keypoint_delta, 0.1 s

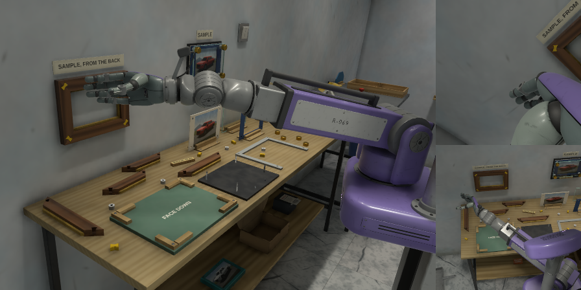R -234 184 756, -74 3 -68, -68 4 74, 93, tips 15 -10 122, 21 103 119, 4 105 123, -13 105 119, -28 101 98. Base. Camera 578, 2 37 93, 100 -6 0

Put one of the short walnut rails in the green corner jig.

R500500500m500499500
